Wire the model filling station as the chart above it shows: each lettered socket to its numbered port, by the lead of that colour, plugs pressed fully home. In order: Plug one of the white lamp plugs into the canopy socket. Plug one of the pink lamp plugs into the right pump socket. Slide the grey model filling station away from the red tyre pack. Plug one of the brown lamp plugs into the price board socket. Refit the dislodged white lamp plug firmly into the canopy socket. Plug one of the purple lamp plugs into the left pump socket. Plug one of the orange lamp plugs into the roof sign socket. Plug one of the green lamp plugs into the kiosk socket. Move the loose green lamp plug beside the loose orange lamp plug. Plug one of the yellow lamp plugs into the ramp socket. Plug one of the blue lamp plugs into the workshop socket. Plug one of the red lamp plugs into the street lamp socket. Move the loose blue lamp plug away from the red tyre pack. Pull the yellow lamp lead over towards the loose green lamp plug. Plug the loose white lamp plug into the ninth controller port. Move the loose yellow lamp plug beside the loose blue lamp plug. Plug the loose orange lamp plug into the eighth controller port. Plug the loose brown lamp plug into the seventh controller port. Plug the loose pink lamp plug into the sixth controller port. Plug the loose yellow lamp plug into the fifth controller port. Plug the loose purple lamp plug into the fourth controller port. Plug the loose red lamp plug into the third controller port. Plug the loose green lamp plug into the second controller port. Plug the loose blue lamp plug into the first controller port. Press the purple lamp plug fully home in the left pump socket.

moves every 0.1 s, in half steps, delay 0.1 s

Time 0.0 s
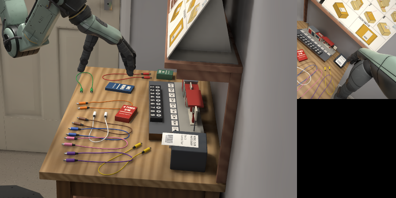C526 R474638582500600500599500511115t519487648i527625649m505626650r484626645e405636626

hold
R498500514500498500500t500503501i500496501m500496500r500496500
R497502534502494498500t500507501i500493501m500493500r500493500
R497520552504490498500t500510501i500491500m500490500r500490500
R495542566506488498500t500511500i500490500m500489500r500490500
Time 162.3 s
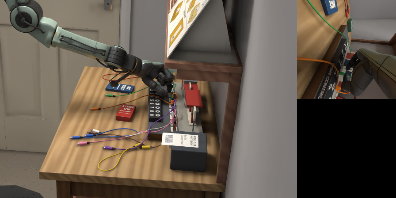C526 R528700681574558467541500591011t521534629i523576631m508552582r486550572e397629669

R474474488504504502500t501491500i499509500m500500507r500499506
R473480466510510506500t500495499r500499505
R469482445518518510500t500499499m500501503r500499503
R467482423524528514500t500502500
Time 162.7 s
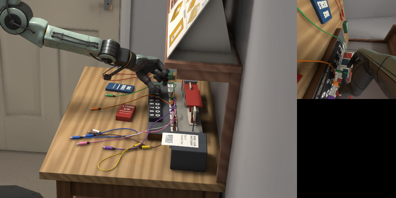C526 R522695674569564466548494588023t522526629i522585631m508552589r486549579e388631668

R464484407530534515500m500500501r500500501
R462486397534540517500
R462488393534542517500
R464492389534544517500
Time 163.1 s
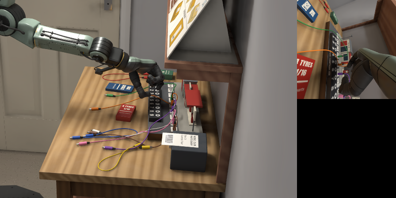C526 R514692655552579467569483571022t522528629i522585631m508552590r486549580e383632666

R466494387536546515500
R468494387534546515500
R468496387534548513500
R468498385534550513500
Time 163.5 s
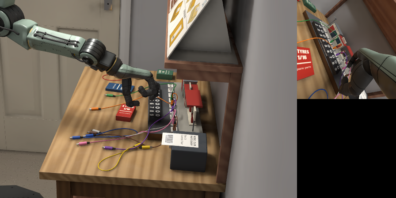C526 R505691631533592477590477538022t522528629i522585631m508552590r486549580e383632664

R466502385534550513500
R468502385534552511500
R468508385534554509500
R470510385532554509500
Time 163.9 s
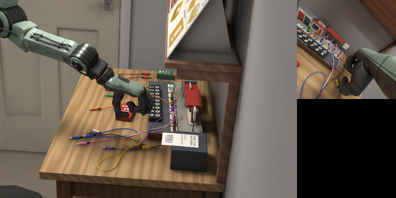C526 R497692606519598494598481494022t522528629i522585631m508552590r486549580e387631658

R472512396528550507500
R474514410524544506500
R481516432518532504500
R487516450510520504500
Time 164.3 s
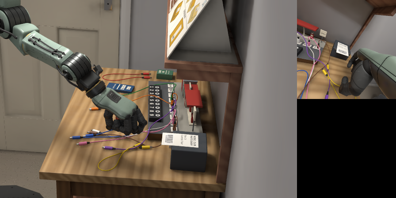C526 R491695585515598510590491458022t522528629i522585631m508552590r486549580e392629648

R493510472502510502500
R498504490
hold
hold
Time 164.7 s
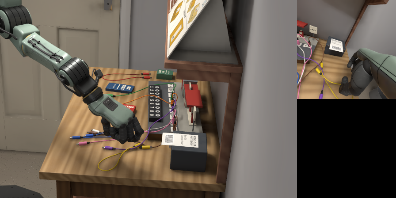C526 R489697580515598512587493452022t522528629i522585631m508552590r486549580e394627645

R502500500500500500500
hold
R500502500
R500510502e500512502
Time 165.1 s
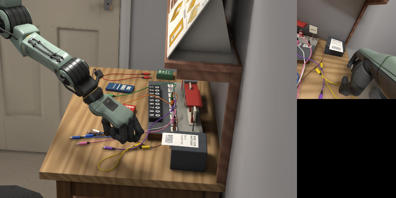C526 R489697580515598512587493452022t522528629i522585631m508552590r486549580e394627645

R500526502e500528502
R500538500e500540500
R500538500e500540500
R500528500e500532500
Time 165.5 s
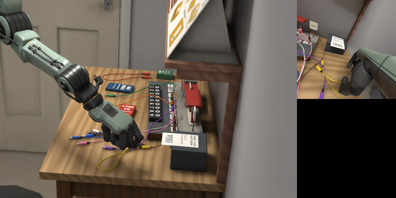C526 R489704580514598512587493452022t522528629i522585631m508552590r486549580e394632645

R500512500
hold
hold
hold
